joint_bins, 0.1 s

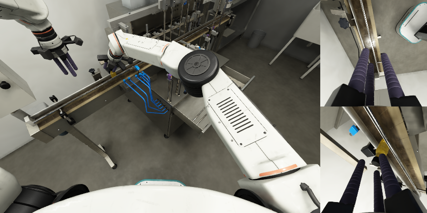R joints 98 -17 68 39 104 51 -109, 754 315 1010, 33 51 -80, -44 -67 -60, 42. L joints 157 23 -5 95 -2 -71 153, 591 420 1112, 0 0 -100, -70 -72 0, 36. Torso joints 765. Camera 129 5 1512, 57 1 -82, 2 -100 0

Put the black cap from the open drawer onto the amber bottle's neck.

128 129 128 129 128 127 128 97 128 128 128 128 128 128 128 78 128
